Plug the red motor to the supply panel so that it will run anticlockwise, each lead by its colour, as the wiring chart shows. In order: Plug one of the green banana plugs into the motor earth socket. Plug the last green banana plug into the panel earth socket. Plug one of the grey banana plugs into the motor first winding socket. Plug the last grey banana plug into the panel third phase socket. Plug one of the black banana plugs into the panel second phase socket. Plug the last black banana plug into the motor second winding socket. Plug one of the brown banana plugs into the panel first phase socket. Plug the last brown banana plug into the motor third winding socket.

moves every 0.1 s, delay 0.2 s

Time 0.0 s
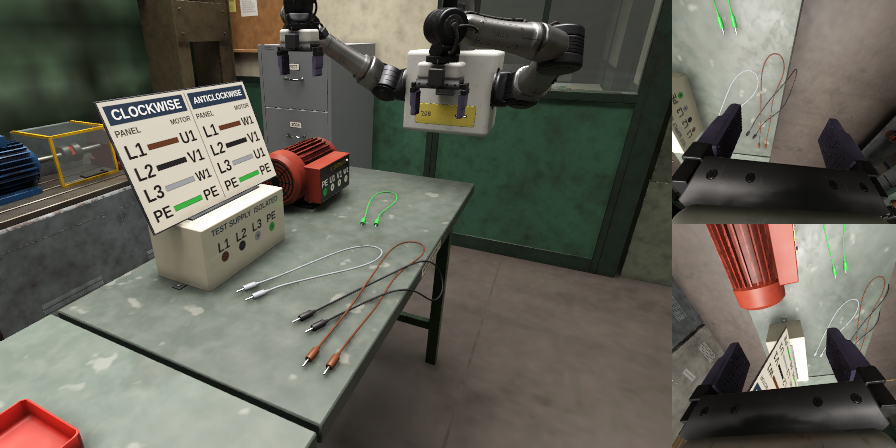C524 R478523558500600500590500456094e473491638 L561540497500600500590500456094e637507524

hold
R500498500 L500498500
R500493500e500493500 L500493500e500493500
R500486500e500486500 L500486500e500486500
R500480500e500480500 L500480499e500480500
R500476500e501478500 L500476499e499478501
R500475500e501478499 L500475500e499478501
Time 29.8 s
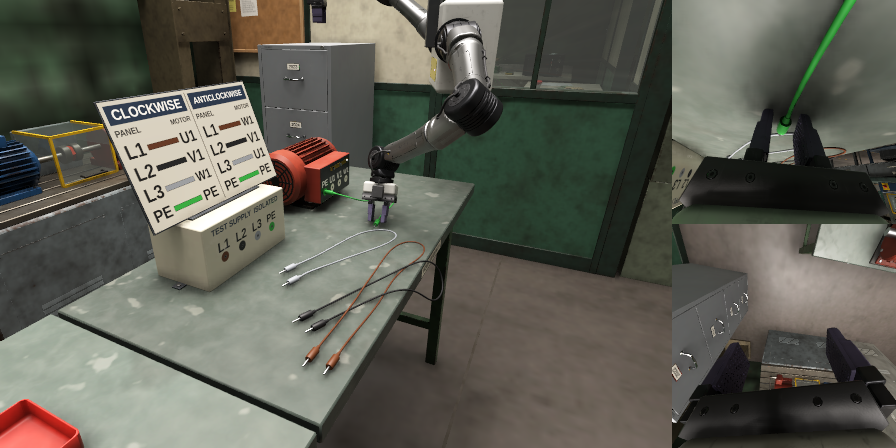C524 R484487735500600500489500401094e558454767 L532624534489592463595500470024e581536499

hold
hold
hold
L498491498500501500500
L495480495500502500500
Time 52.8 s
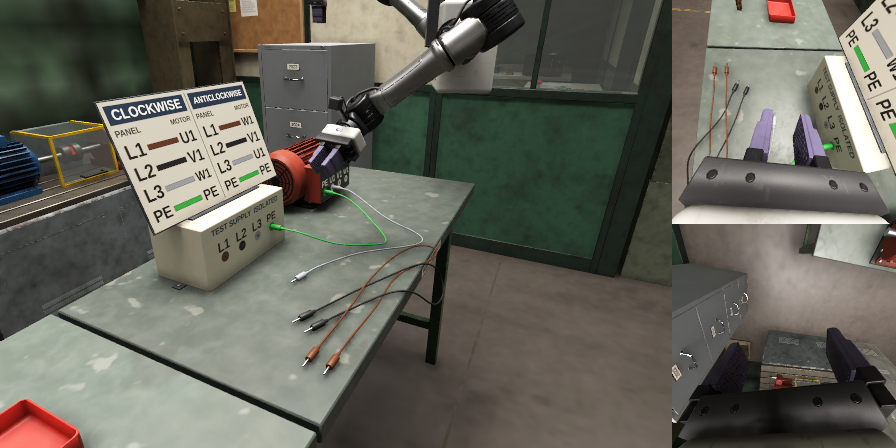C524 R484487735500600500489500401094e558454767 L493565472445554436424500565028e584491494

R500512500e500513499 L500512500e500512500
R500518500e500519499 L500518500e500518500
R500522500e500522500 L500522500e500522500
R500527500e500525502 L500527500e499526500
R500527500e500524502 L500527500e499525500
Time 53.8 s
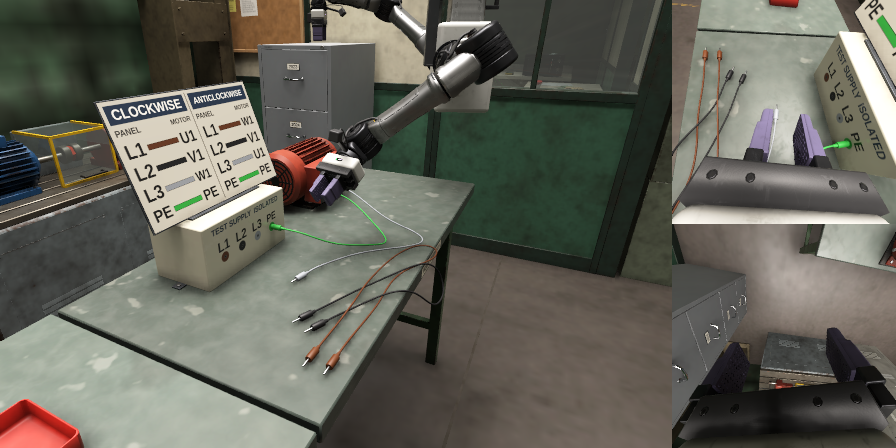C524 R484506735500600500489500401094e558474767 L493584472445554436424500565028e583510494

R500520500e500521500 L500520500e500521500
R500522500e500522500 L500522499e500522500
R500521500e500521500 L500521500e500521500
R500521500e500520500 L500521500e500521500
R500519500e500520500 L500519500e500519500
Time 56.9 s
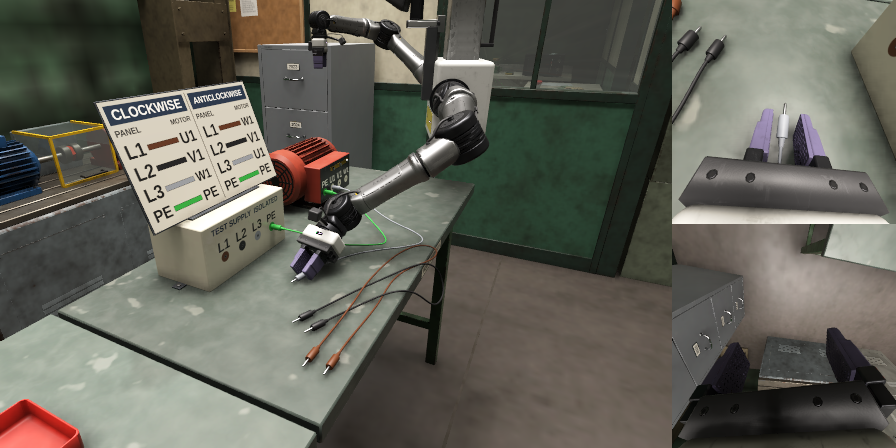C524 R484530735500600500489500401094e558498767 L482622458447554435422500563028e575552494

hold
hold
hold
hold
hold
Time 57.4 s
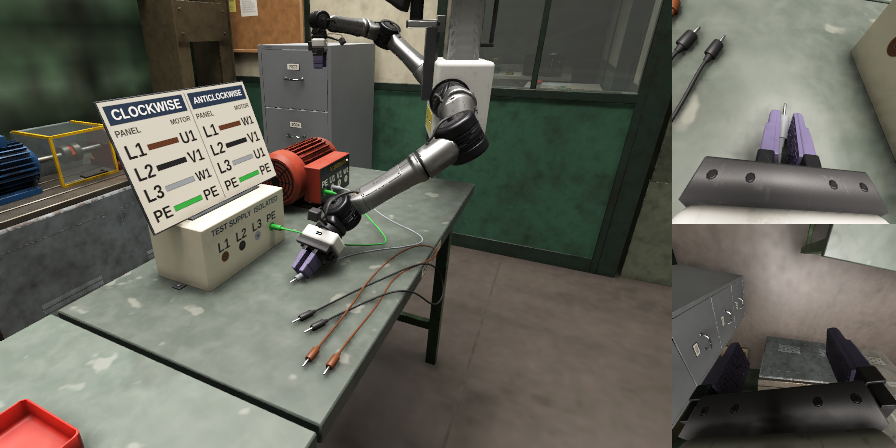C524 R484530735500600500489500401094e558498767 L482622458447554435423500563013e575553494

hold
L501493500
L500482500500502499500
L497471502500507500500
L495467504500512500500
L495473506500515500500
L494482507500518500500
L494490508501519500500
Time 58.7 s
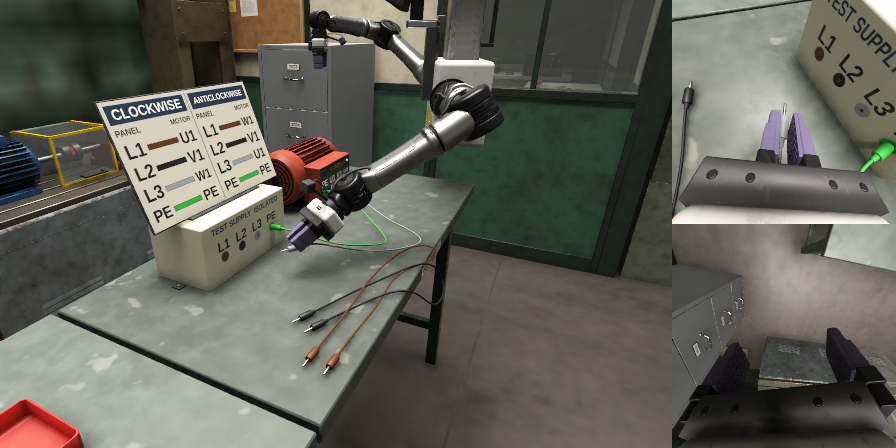C524 R484530735500600500489500401094e558498767 L478605463424555465458501591013e581537494

L495497508500519500500
L495497508500519500500
L495496508500518500500
L495496508500518500500e490497502
L495496508500518500500
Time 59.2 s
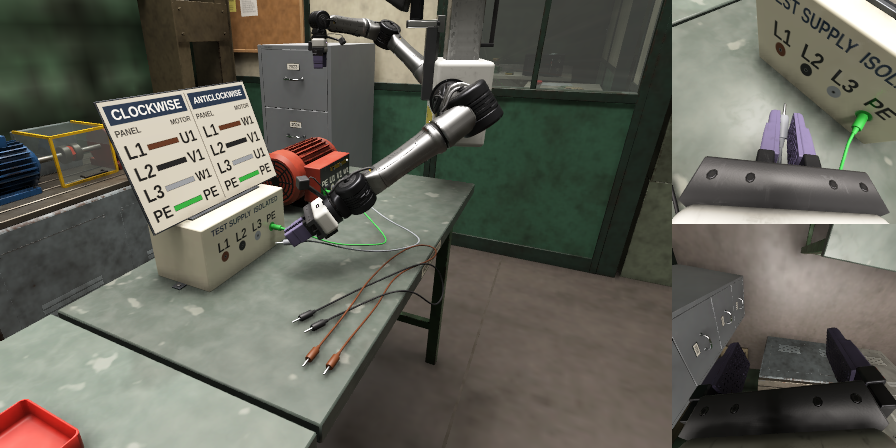C524 R484530735500600500489500401094e558498767 L475604468417555492491500600013e579536494

L495497509500518500500
L495498510501518500500
L494500510501518500500
L493503510500515500500
L493505508500512501500
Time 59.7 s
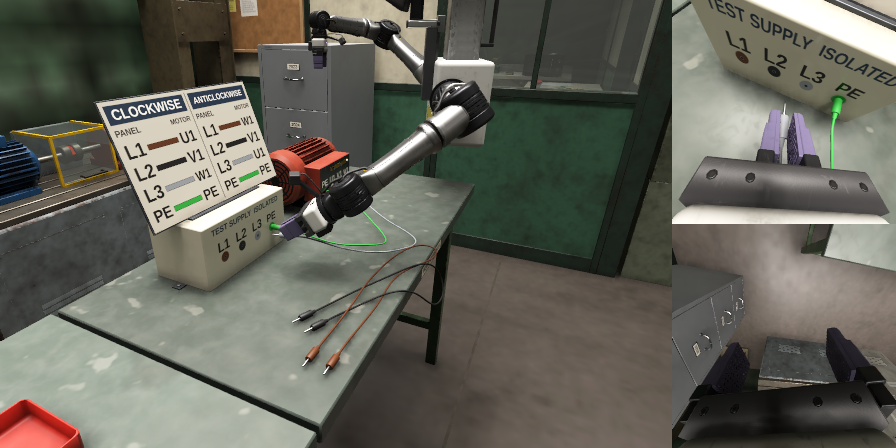C524 R484530735500600500489500401094e558498767 L472602473419555521525500597013e575540495

L493506507500510501500e504556501
L492512505500507500500e498555506
L487514507500505500500
L489512506500503500500
hold
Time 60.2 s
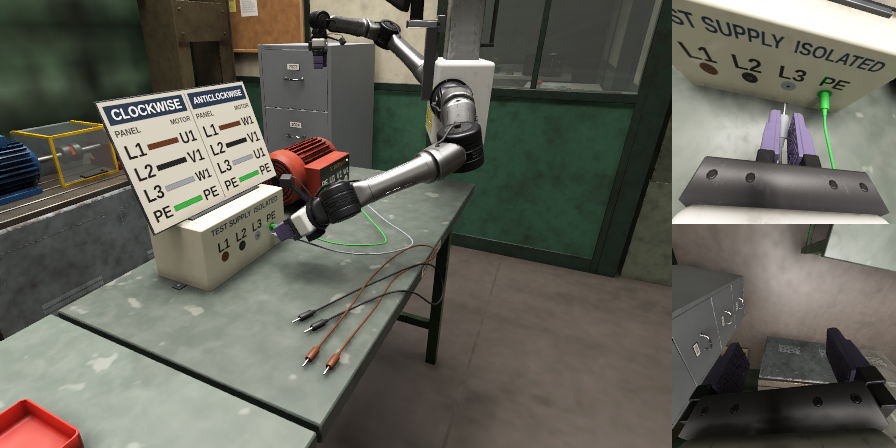C524 R484530735500600500489500401094e558498767 L468606476424554536543499590013e573565496

L500501500499500500500
hold
hold
L496499502
L492498504500501500500
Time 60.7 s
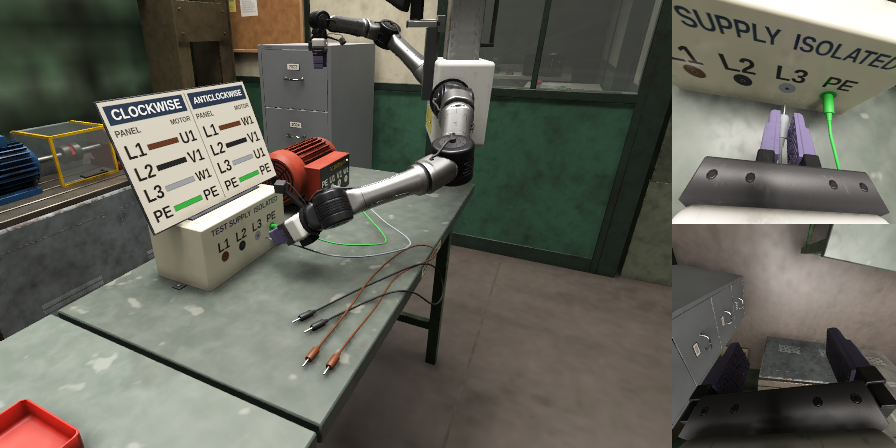C524 R484530735500600500489500401094e558498767 L466608478425555537544500590013e572567497

L490499505
L490500505
L491500505
L491500504
L490500504
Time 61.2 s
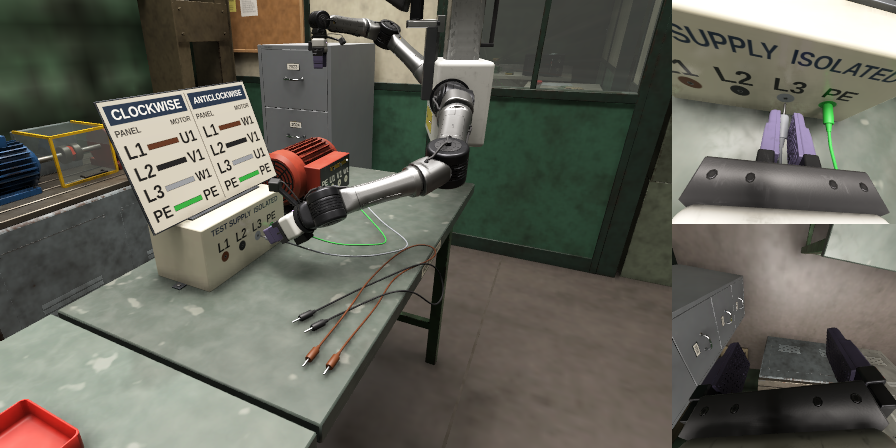C524 R484530735500600500489500401094e558498767 L462608480425555538545500589013e568569499

L490499505
L490499506
L489498507500500502500
L489498507
L487498508
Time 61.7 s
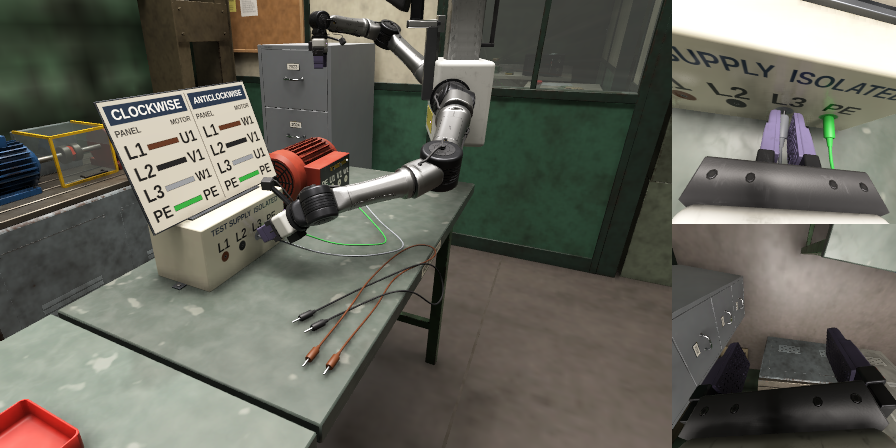C524 R485530734500600500489500401094e558498767 L458608482426555537545500589013e565571500

L487498508502500502500
L491498506
hold
hold
L495499503501500502500
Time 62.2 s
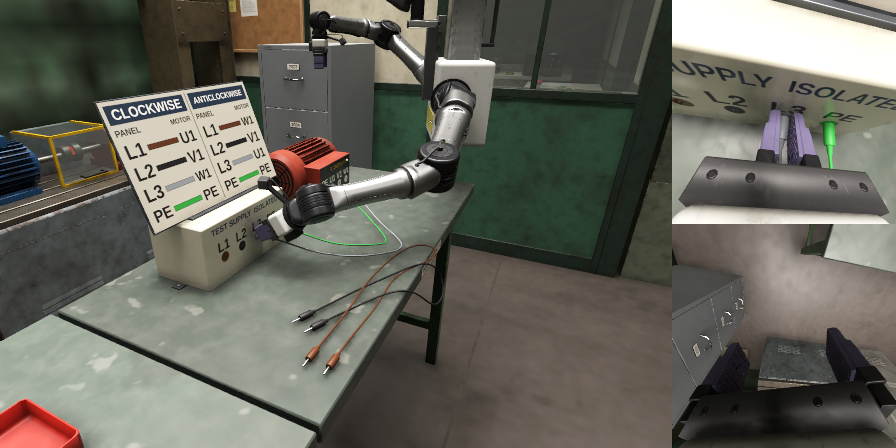C524 R485531734500600500489500401094e558498767 L457608482426556537545500589013e563572501

L498499501500500501500
L500499500
L502499500
hold
L501499500
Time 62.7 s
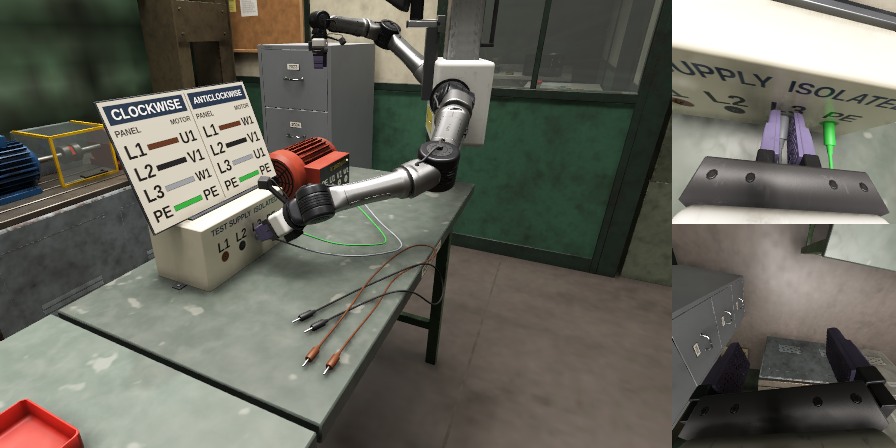C524 R484530735500600500489500401094e558498767 L457608482425555537545501589013e564571500

hold
hold
L502499499500500500515
hold
L502499499
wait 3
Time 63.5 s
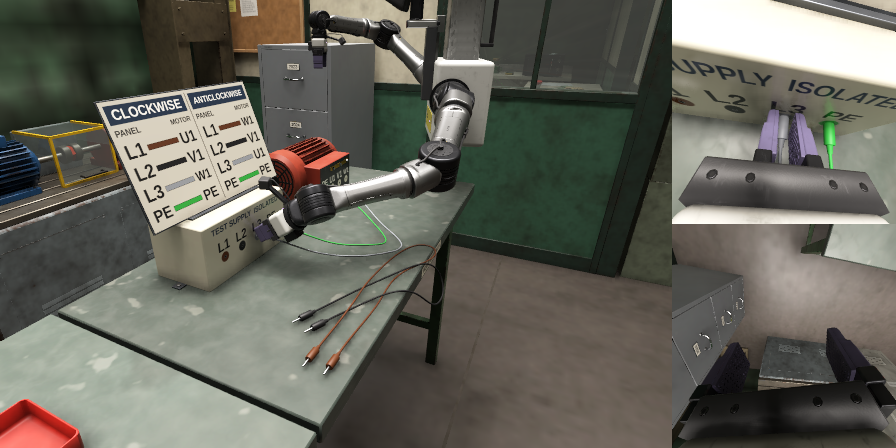C524 R484530735500600500489500401094e558498767 L457608482425555537544501590025e565571500

L502495499
L506487497
L514479490500498500500
L522476483500495500500e525458486
L527477481500493500500e525441486
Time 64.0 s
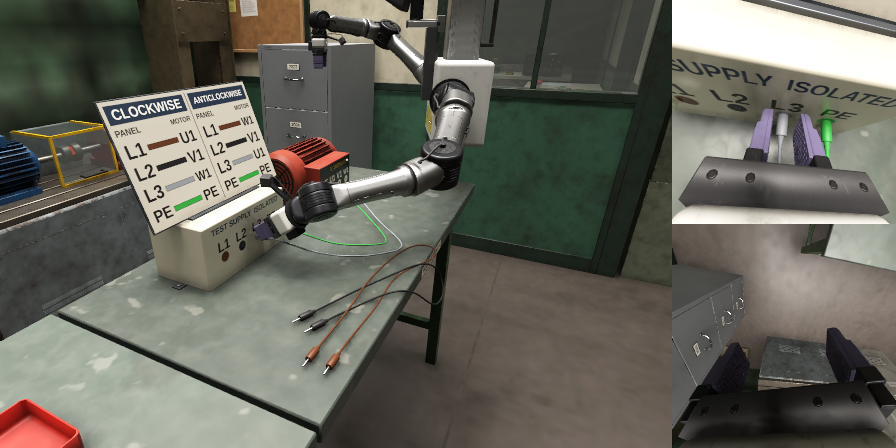C524 R484530735500600500489500401094e558498767 L459604481425555537544501590028e569566498

Re500500500 L526483481500492500500e516436492
L525489482501492500500e510441498
L526490479501491500500e511456500
L532493475500490500500
L540494469500487500500
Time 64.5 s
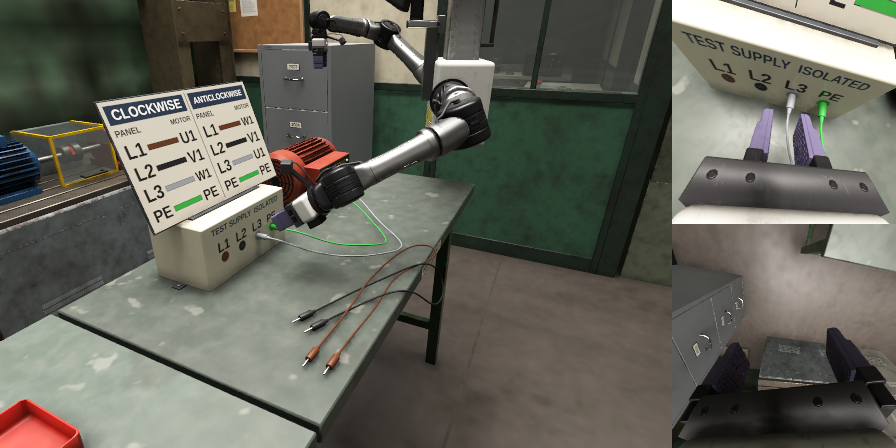C524 R484530735500600500489500401094e558498767 L472595471421555526532500595028e577538494

L545496465500485500500
L546499464500483500500
L542502465500482500500
L538503467500482499500
L531505470500481499500
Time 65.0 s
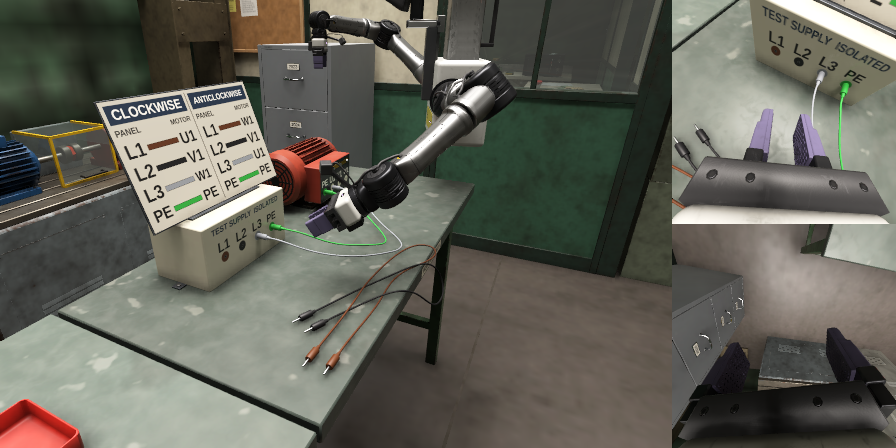C524 R484530735500600500489500401094e558498767 L494592454416554504506501600028e590525495

L523506473500481500500
L514509478500481500500
L508511481500481500500
L500513485500481500500
L495515488500481500500
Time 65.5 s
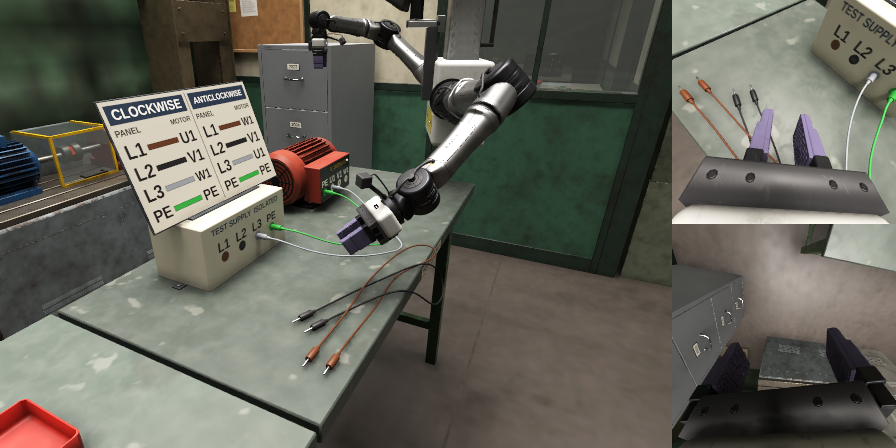C524 R484530735500600500489500401094e558498767 L507596440420555476471501596028e597527495

L491517488500481500500
L489518487500482500500
L487517487500486500500
L486516488499490500500
L490511491
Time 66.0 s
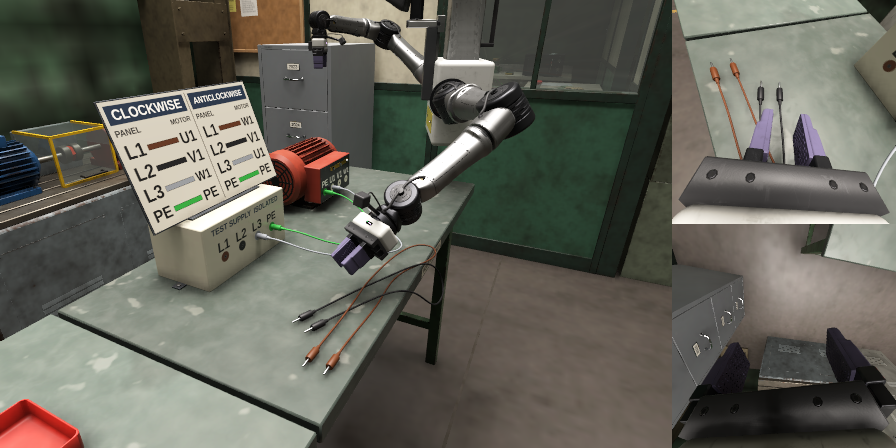C524 R484530735500600500489500401094e558498767 L504605433432555451441500581028e595541493

L496504496500498500500
hold
hold
L493503496
L486508492
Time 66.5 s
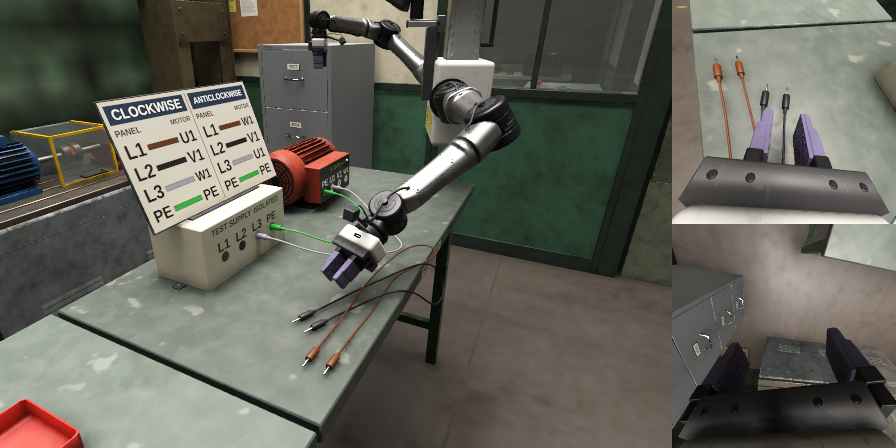C524 R484530735500600500489500401094e558498767 L501608429436555446436500577028e591544492

L478512487500499500500
L476515484
L478520486500499500500
L483523489
L490520493
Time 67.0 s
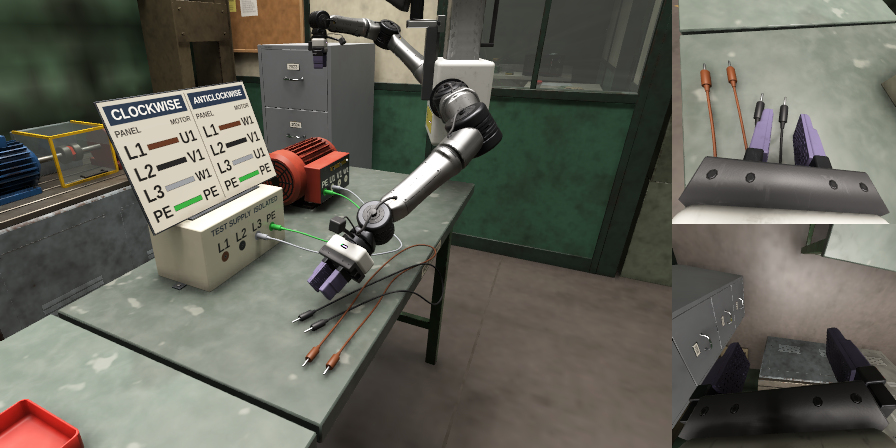C524 R484530735500600500489500401094e558498767 L492614424436555446435500576028e576552494

L495513495
L499506497
L499502499500500500500
hold
L500500499500500500472
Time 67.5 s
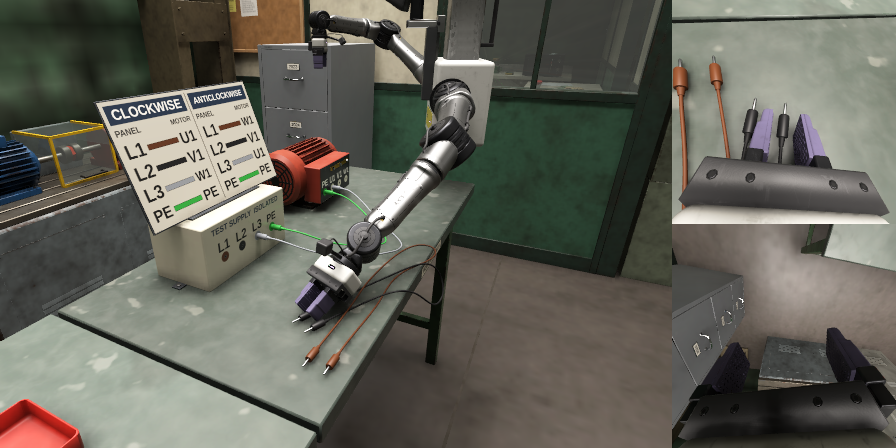C524 R484530735500600500489500401094e558498767 L488622421436554445435500576028e568557496

hold
hold
hold
hold
L500501500
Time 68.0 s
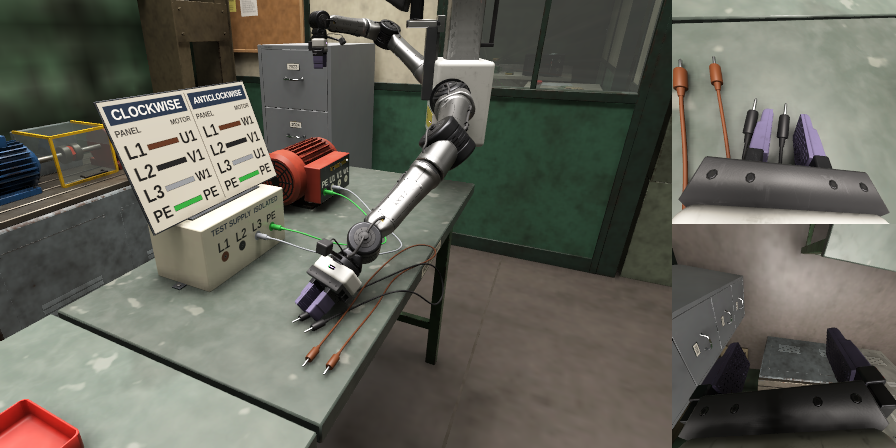C524 R484530735500600500489500401094e558498767 L488622421436554445435500576023e568557497

hold
hold
hold
hold
L497494505500501500500
L493486511499503499500
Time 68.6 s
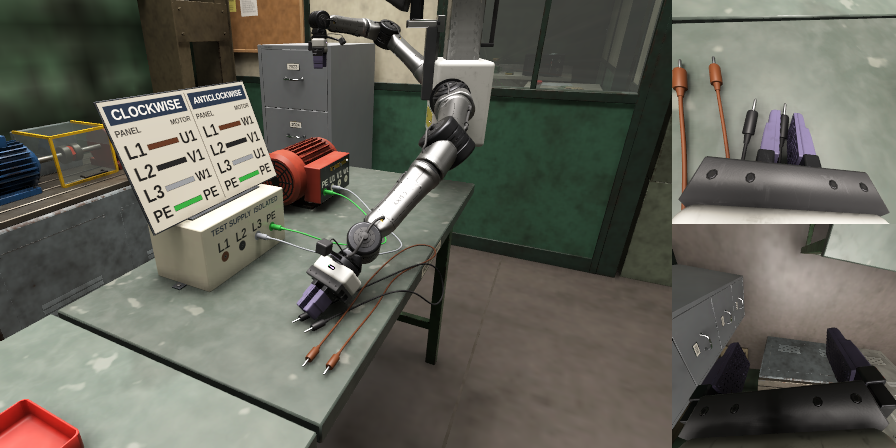C524 R484530735500600500489500401094e558498767 L488622421436554445435500576013e568557497

L492482518497508499500
L493483523496512499500
L497488525495515500500
L499493524494517500500
L501498522494518500500
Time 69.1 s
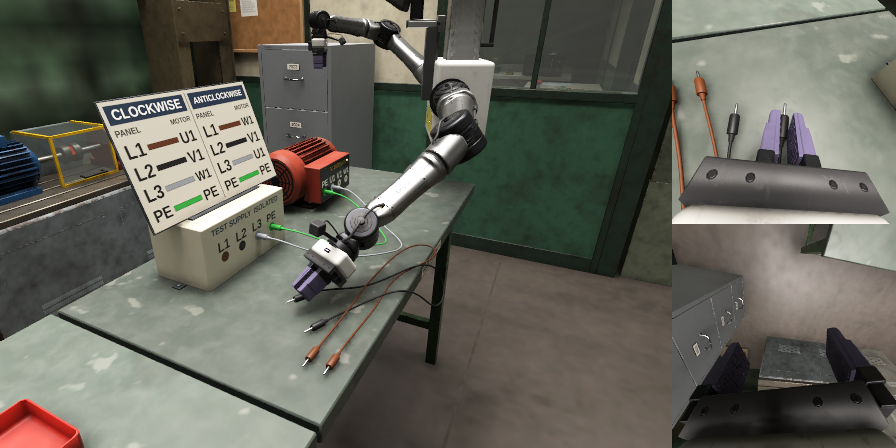C524 R484530735500600500489500401094e558498767 L484614430429553453448505585013e576551494

L502501521494517500500
L502502521494517500500
L499501521494517501500
L497500520494517500500
L494498521495518500500
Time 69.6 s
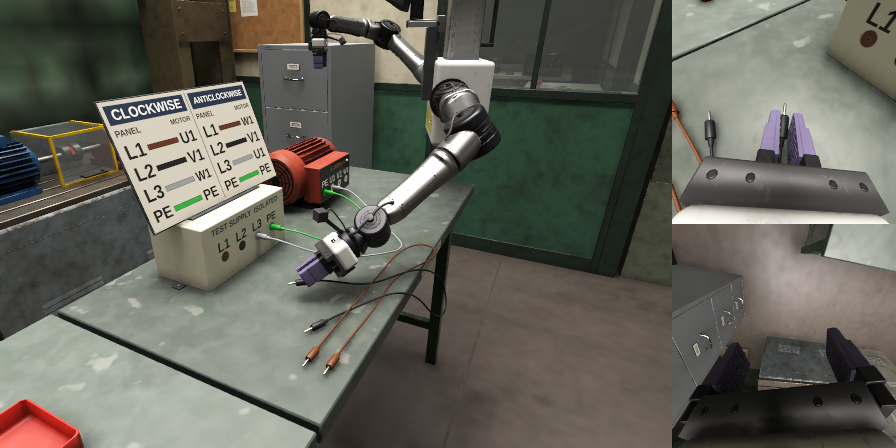C524 R484530735500600500489500401094e558498767 L485614441417548472477516596013e581549493

L491497521495518499500
L488496520494517499500
L484495520494517499500
L482494521495517499500
L479493521495517499500
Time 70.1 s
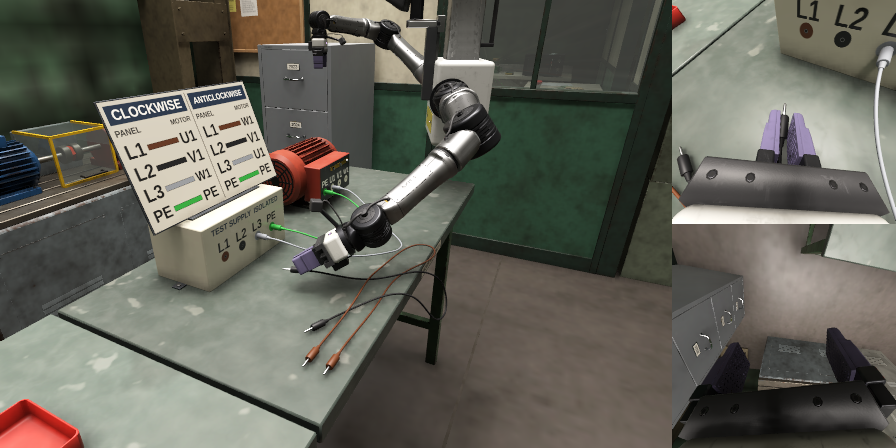C524 R484530735500600500489500401094e558498767 L479612452412548495508527596013e580549493

L476493520494517499500
L473492519494516499500
L470493519494514499500
L472496514496510500500
L476498508498506500500
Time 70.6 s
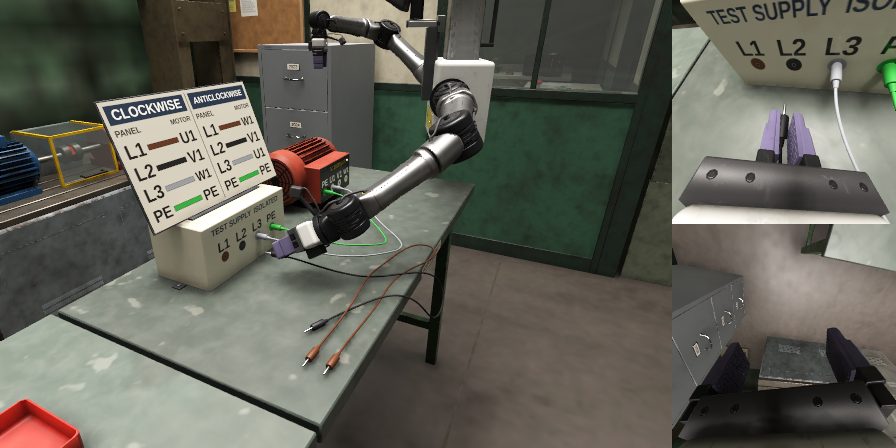C524 R484530735500600500489500401094e558498767 L466608463415550515537536586013e570553496

L486499503499503500500
L495500501
hold
hold
hold
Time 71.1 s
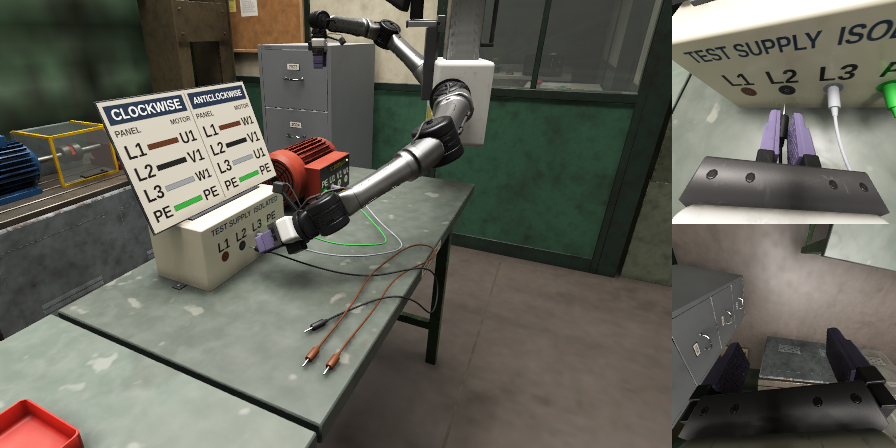C524 R484530735500600500489500401094e558498767 L460608465416551519542537583013e563556498

L496500502
L492501504
L490501505
L490500505e491499503
L490500505
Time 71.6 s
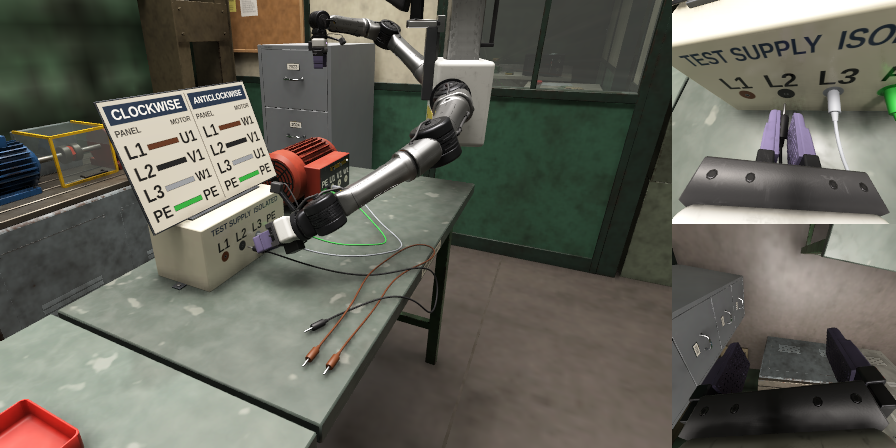C524 R484530735500600500489500401094e558498767 L457608467416551519542537583013e561557499

L490499505
L491500505
L491499505500500501500
L488499507
L486499509501501501500
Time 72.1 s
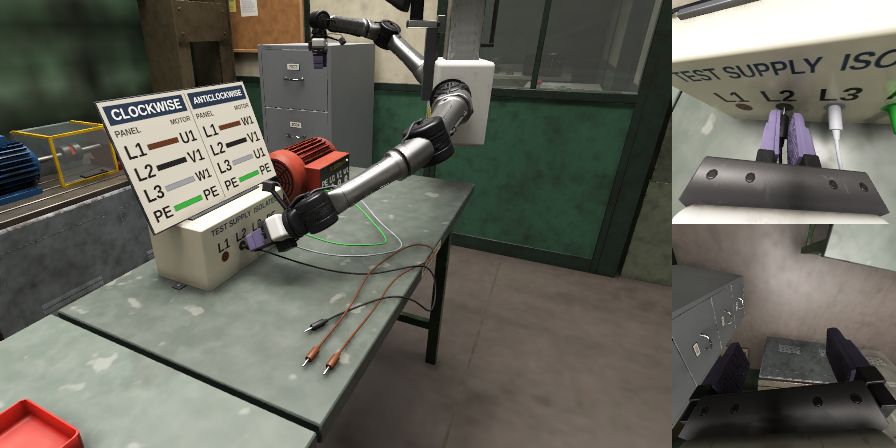C524 R485530735500600500489500401094e558498767 L453608468416551519541538583013e557557500

L486499510501502502500
L484499511
L485499511
hold
hold
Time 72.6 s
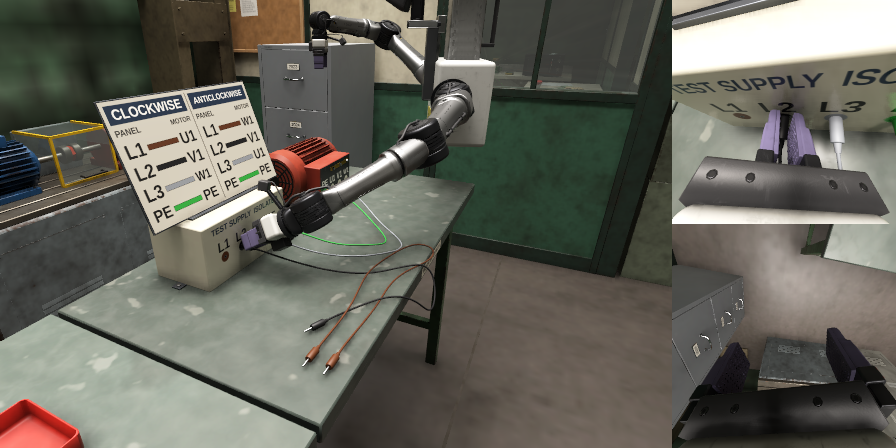C524 R485531734500600500489500401094e558498767 L450608470416550519541538583013e554557501

L494499505501501501500
L498500501501500500500
L501500500
L502500499
L502500500
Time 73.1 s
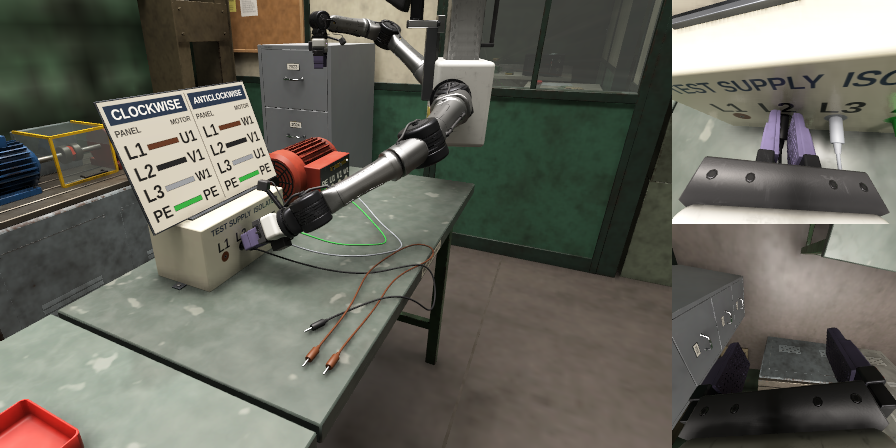C524 R484530735500600500489500401094e558498767 L450608470416551519542537583013e555557501

L502500500
hold
hold
L501500500
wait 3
L500500500
hold
hold
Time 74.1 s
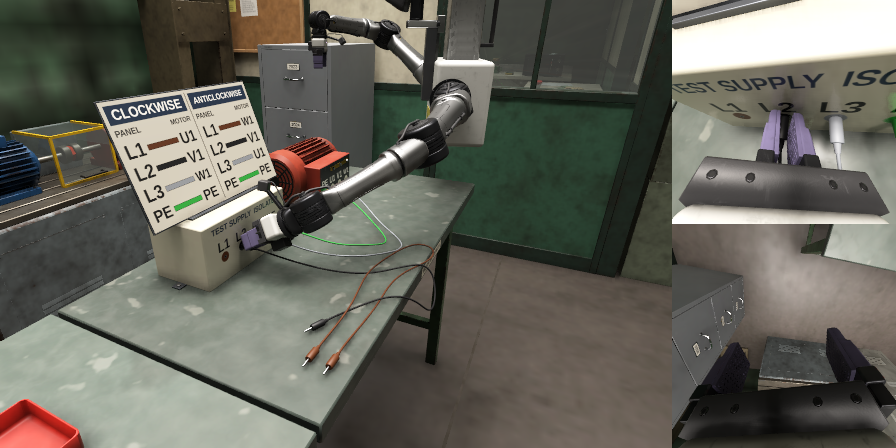C524 R484530735500600500489500401094e558498767 L450608470416550519541537583013e555557501

hold
L501500500500500500515
hold
hold
hold
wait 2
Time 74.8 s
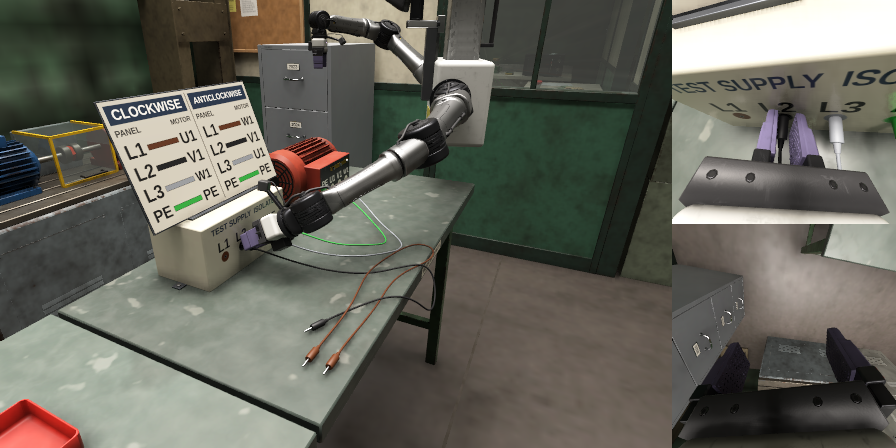C524 R484530735500600500489500401094e558498767 L451608470416550519541537583027e555557501

L501498500
L507491500
L515482499500499500500
L524474494500497500500
L532471488501495499500
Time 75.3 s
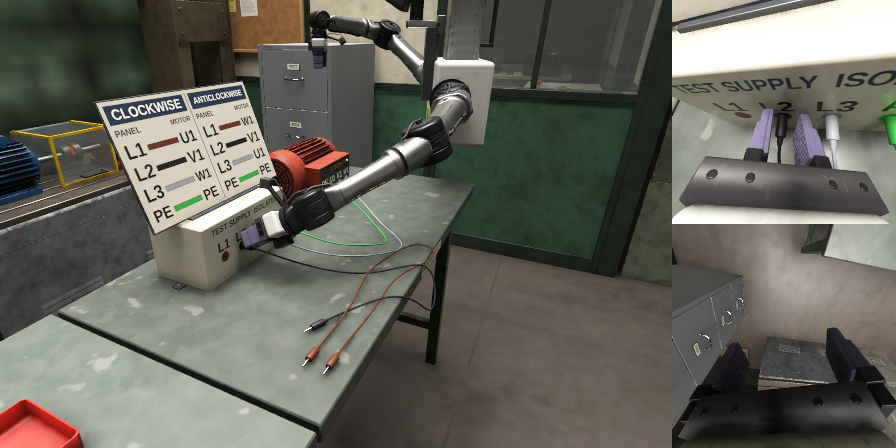C524 R484530735500600500489500401094e558498767 L454604470416550519541537583028e560555499

L539474481502493499500
L542480475503492499500
L544485470504490498500
L543490467504489498500
L542494466504487499500
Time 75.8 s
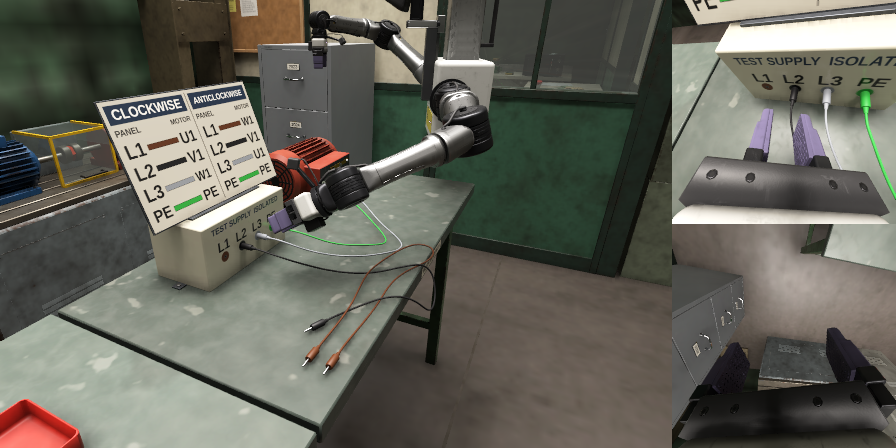C524 R484530735500600500489500401094e558498767 L474592459415552509530533590028e582548493

L540498467505485499500
L536501471506483499500
L530504475506482499500e521496500
L524507479506482499500e515495501
L520509482506482500500e509491501
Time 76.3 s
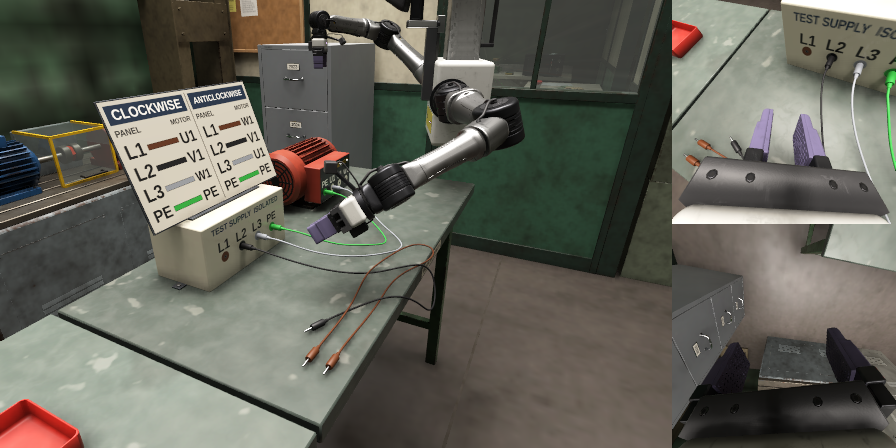C524 R484530735500600500489500401094e558498767 L494591443416554490503524597028e597544493

L517510484506482501500
L515511485506482501500
L513512487505482502500
L512513488505483502500
L511514488505483502500
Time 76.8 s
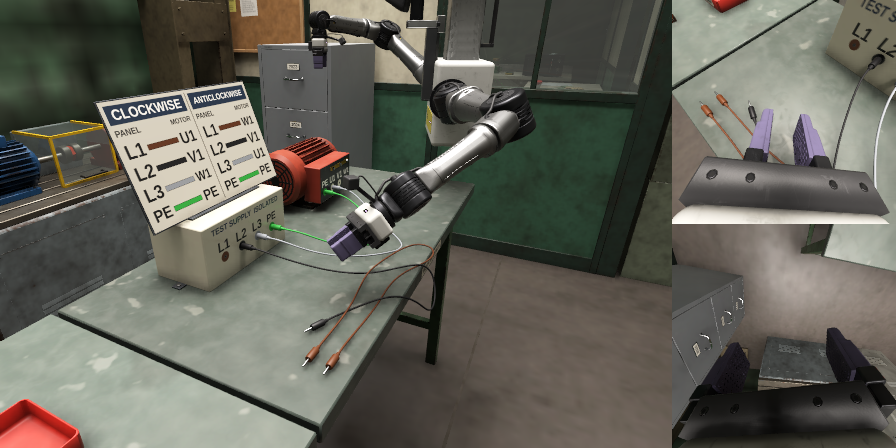C524 R484530735500600500489500401094e558498767 L503597434422554469471513595028e599539493

L509514487505482503500
L507516486505482503500
L506517486505484503500
L502516486503488502500
L498514488501492502500
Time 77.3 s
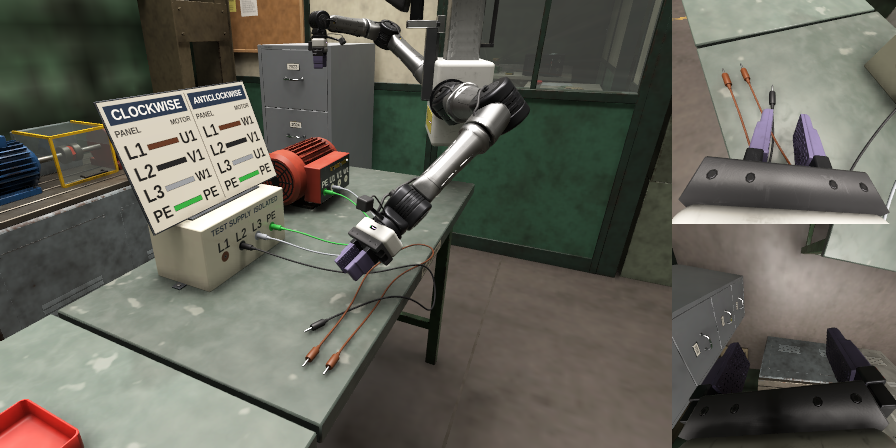C524 R484530735500600500489500401094e558498767 L508605427432555451442502582028e592535493

L498509492
L499503498500499500500
hold
hold
L493503495
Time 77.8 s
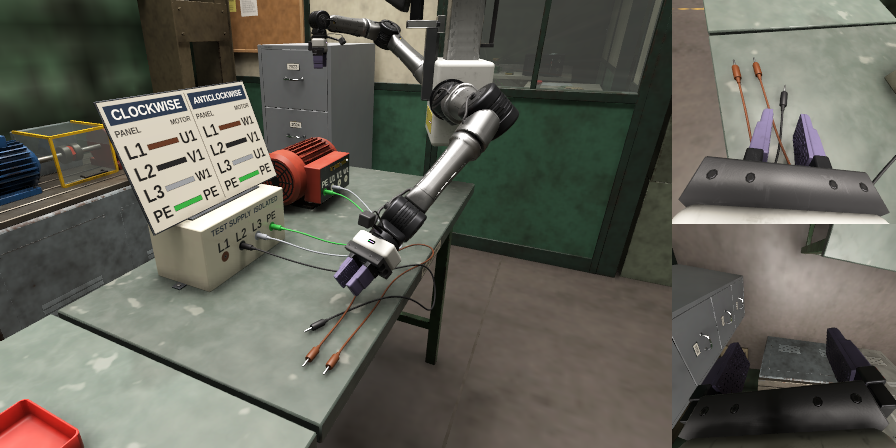C524 R484530735500600500489500401094e558498767 L507609424435554447437500577028e588538493

L487506490
L485508490
L488506492500499500500
L490506492
L489506492
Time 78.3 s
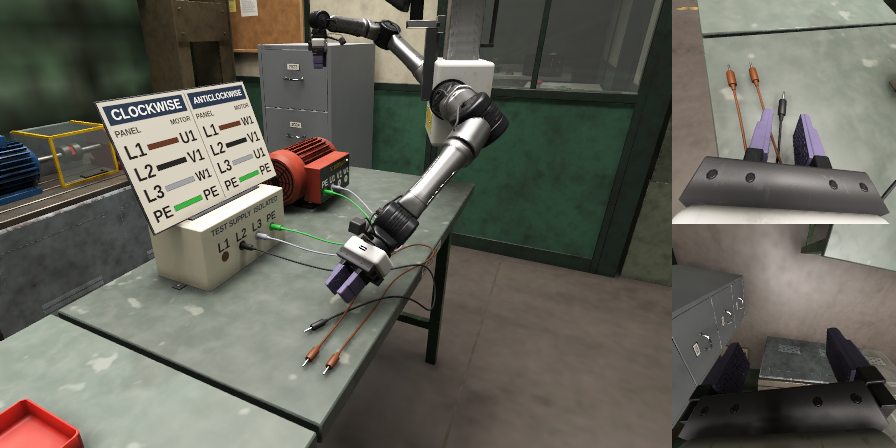C524 R484530735500600500489500401094e558498767 L501611420435554446436500577028e582544493

L488506492
L490509493
L491512493
L491514493e490530505
L492514494501499500500e491531506
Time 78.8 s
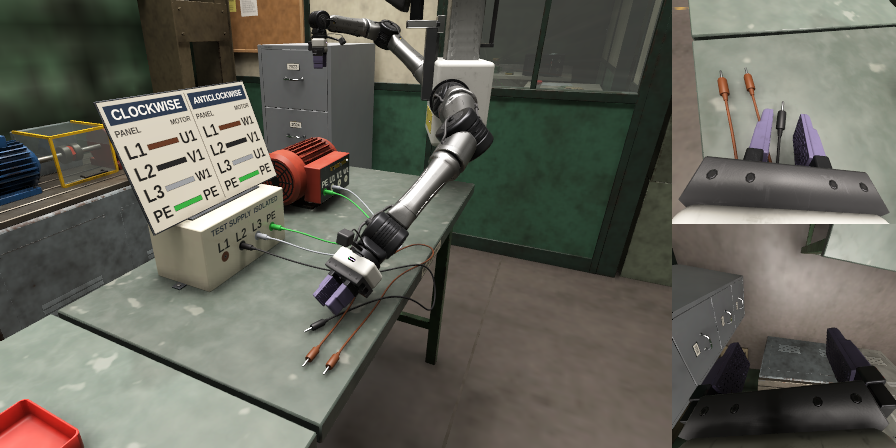C524 R484530735500600500489500401094e558498767 L496616416435554446436500577028e576554494

L498517494
L499513497
L498504499499500500500
hold
L499501500500500500473
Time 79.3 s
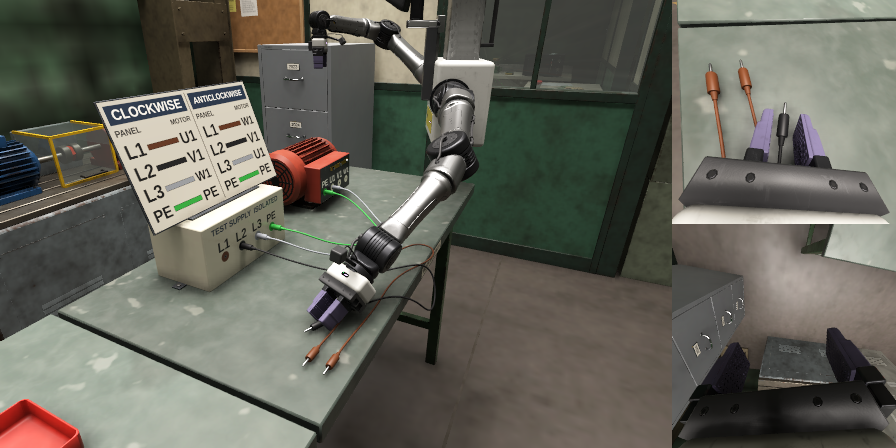C524 R484530735500600500489500401094e558498767 L494622414436555446435500576027e572565497

hold
hold
hold
hold
hold
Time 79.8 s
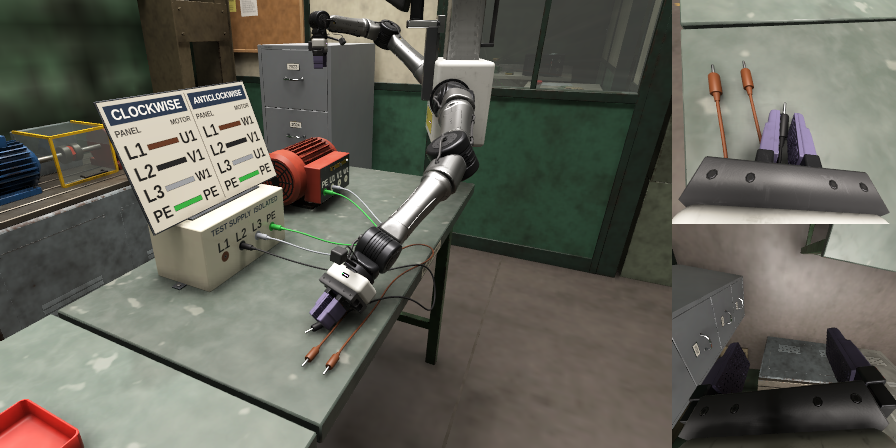C524 R484530735500600500489500401094e558498767 L494622414436555446435500576013e572565497

hold
hold
L493496506500501500500
L485491513500502500500
L480485523500505500500
L479482532500509500500
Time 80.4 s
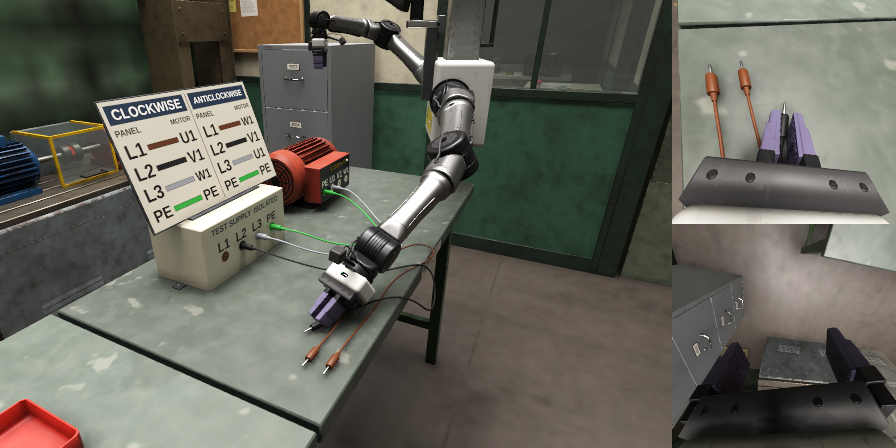C524 R484530735500600500489500401094e558498767 L492621416435555447436500577012e572562496

L482483542500514500500
L485486551500517500500
L488487555500518500500
L492488556501517500500
L498488556501516500500
